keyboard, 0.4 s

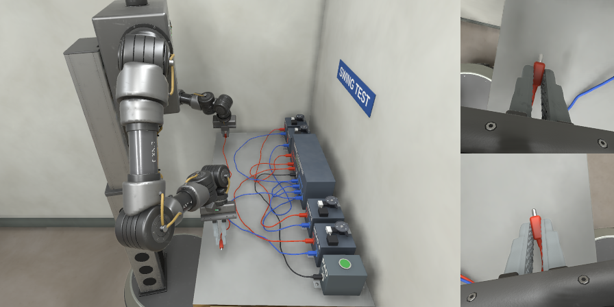R -52 744 613, 6 87 -49, -100 3 -7, 11. L -46 744 1287, 1 94 34, 100 0 -3, 11. Base. Camera 1590, -2 56 83, 100 3 0

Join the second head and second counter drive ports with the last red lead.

R> d58 r4 w59 q15 l1 x11 L> d55 r4 s4 e15 x11
